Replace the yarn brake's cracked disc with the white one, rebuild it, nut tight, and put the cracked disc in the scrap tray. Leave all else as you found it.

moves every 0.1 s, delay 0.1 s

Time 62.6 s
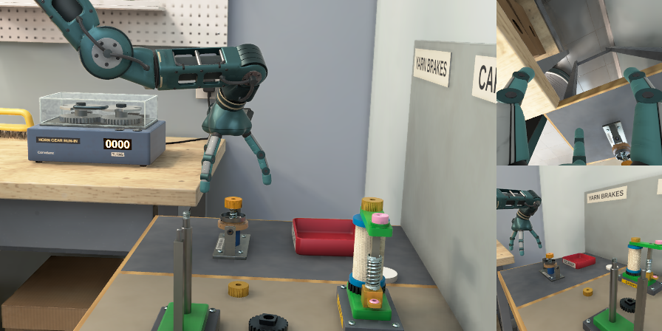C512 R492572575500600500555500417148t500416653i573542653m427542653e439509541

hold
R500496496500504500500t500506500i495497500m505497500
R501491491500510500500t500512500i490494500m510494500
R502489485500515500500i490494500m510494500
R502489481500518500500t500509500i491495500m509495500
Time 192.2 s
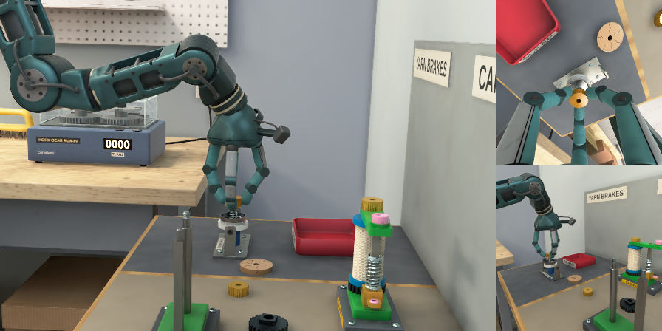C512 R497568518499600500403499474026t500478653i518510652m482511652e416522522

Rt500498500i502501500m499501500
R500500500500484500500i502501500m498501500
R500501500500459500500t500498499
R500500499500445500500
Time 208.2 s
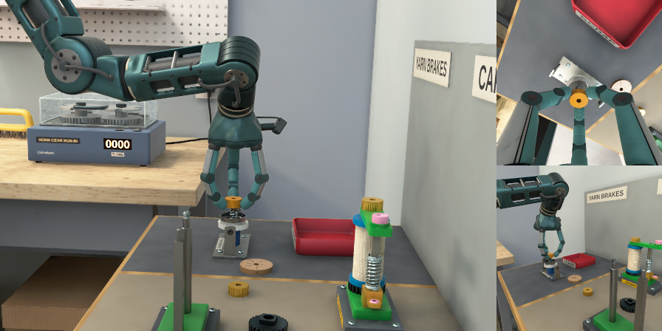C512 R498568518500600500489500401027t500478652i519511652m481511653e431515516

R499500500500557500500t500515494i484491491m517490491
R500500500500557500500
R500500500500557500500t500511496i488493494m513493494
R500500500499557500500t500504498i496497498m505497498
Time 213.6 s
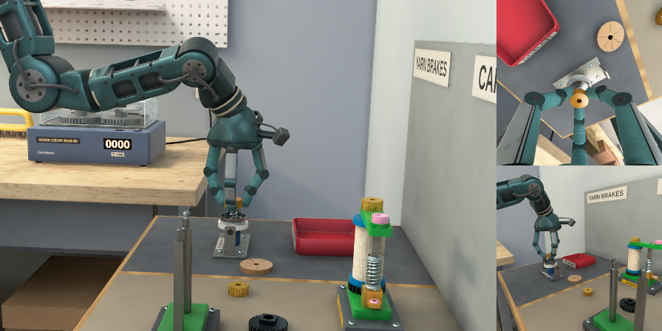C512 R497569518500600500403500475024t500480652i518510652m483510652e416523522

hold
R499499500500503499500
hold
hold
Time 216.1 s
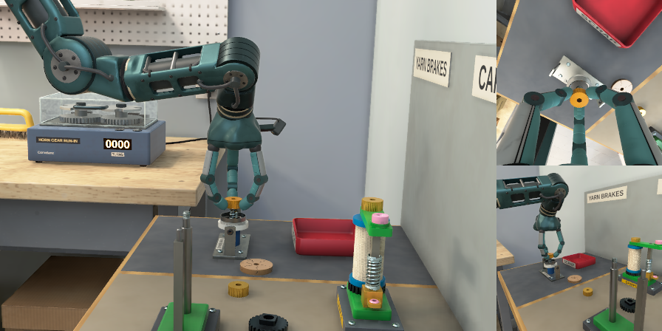C512 R497569518500600500492500400024t500479652i518510652m484509652e431515516

R500499500500545500500i478487487
R500499500500545500500
R500499500500545499500m521488487
R500499500500545499500
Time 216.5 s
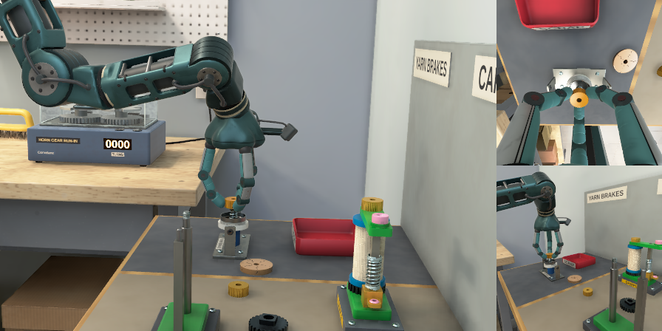C512 R497569518500600500434500425024t500479652i518510652m484509652e422520518

R500499500500545500500
R500500500499545500500
R500499499499543500500
R500499499500528499500
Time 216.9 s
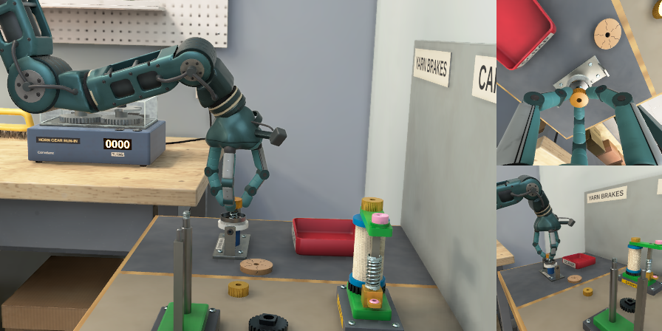C512 R497569518500600500403500478024t500479652i518510652m484509652e416523522

Rt500520490i475486485m524487484
R500499499500502500500t500522489i473484483m527485482
Rt500524487i470483480m529484479
hold
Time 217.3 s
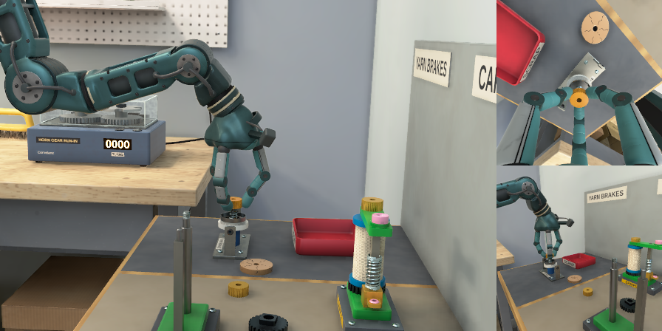C512 R497569519500600500401500487023t500479652i518510652m484509652e415523523

Rt500518491i477487486m523487486
Rt500506497i492495496m508495496
R500499499500501500500t500499500i501500500m499500500
R500499499500502501500t500499500m499501500
Rt500498500i501501500m499501500
R500500499500501500500t500498500i502501500m499501500
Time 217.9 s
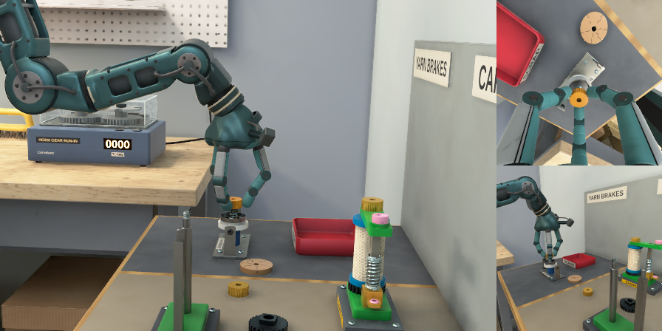C512 R497568518500600500401500489028t500477653i519511653m481511653e415523523

R500500500500498500500t500495500i505503500m495503500
R499500500500483500500t500495500m494504499
R499500500500465501500
R499501500500456500500m497501500
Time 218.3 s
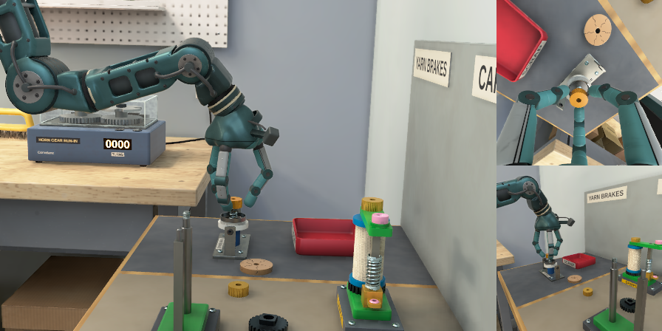C512 R497568518500600499406500467039t500472653i524514653m476514652e416522522

R501500500501454500500
R501500500501453500500
R501500500500453500500
R500500500500453500500
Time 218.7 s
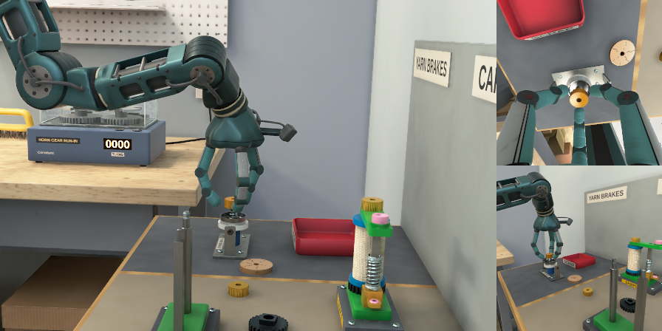C512 R497569518500600500446500416041t500471653i524514653m475514653e424519518

R500499500500454500500t500503500i497498500m503498500
R500499499500454500500t500505500i495497500m505497500
R500500500500457500500t500505500
R501500500500472501500t500505500i495497500m505497500
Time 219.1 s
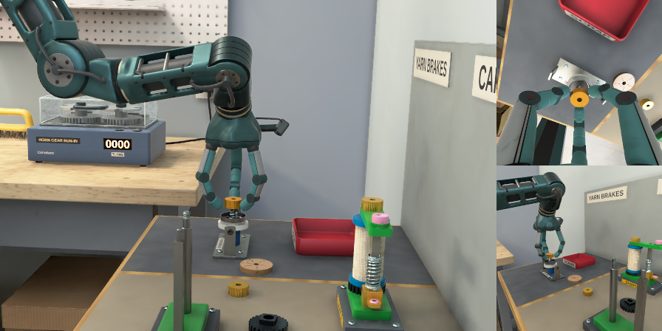C512 R497568518501600500507500400032t500476653i521512653m479512653e434514515

R501500500500490501500t500505500i495497500m505497500
Rt500505500i500500499m505497500
R499500500500502500500t500500499m502499500
Rt500509496i487492494m512493494
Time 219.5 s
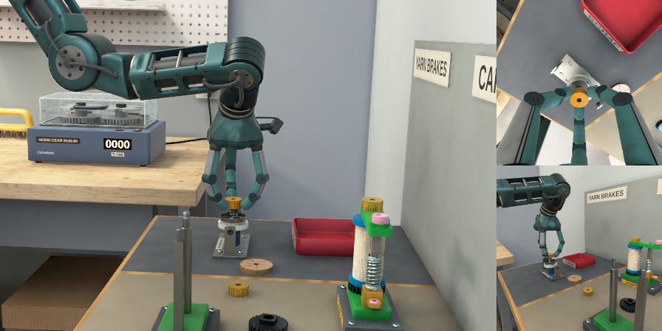C512 R497568518500600500516500401027t500478653i520512653m482510653e436512515

R500500500500505500500t500517492i477487488m520489488
R500500500500519500500t500516493i478487489m518490489
R500500500500534500500t500517492i477487487m521488488
R500499500500543499500t500520490i475485485m523487485
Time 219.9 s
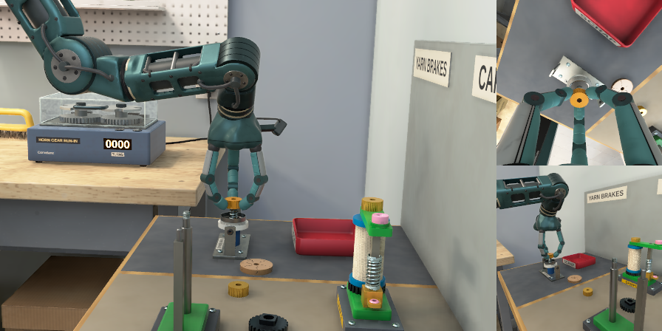C512 R497569518500600500491500400024t500479652i518510652m483510652e432515516

R500499500500545499500t500522488i472484482m526485482
R500500500500546500500t500524487i470482480m528484480
R500499500500545500500
R499499500500545500500
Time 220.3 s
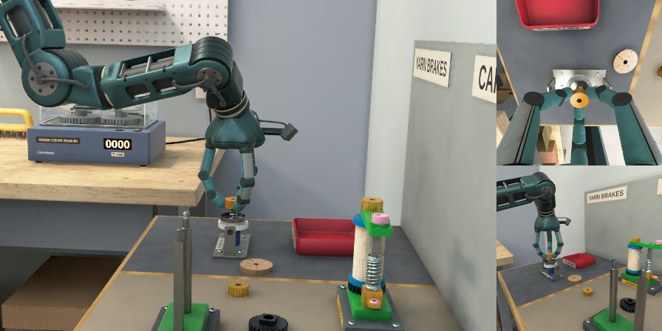C512 R497569518500600500434500425023t500480652i517510652m483510652e422520518

R499499500500546500500
R499499500500547500500
R499499500500544500500
R500499500500529499500
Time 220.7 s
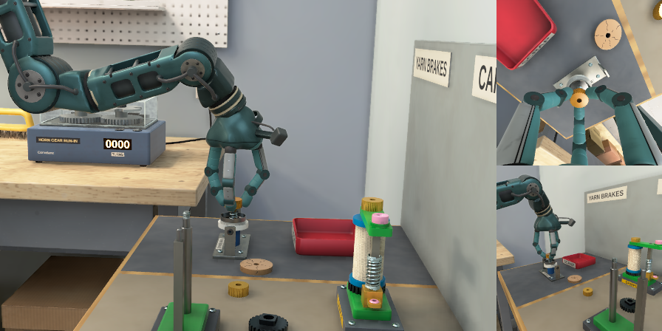C512 R497569518500600500403500476023t500480652i517510652m484509652e416523522

hold
R500499499500504500500
hold
Rt500518491i477486486m522488486
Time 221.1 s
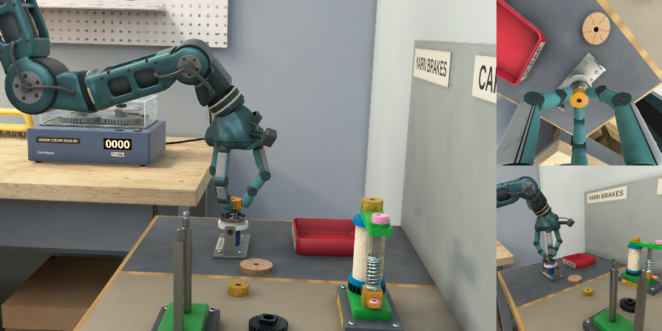C512 R497569518500600500401500485023t500480652i517510652m483510652e415523523

R499499500500503500500t500506497i492495496m508495496
Rt500499500i501500500m500500501
R499500500500503500500t500499500i501501500m499500500
R500500500500503500500t500499500i502501500m499501500
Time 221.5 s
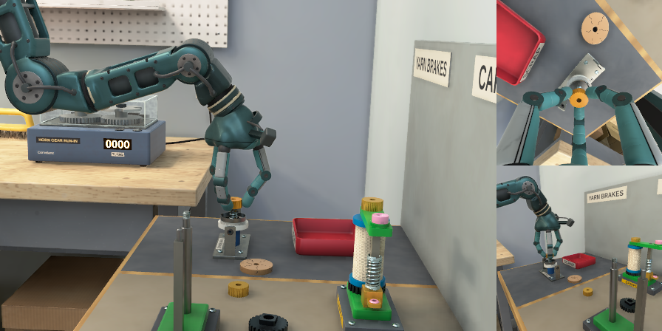C512 R497568518500600500401500487027t500478652i519511653m482511653e415523523

R500500500500503501500t500498500i502501500m499501499
Rt500495500i505503500m495503500
R500500500500502500500t500491500i507504500m492504500
R500499500t500498500i502501500m497502500
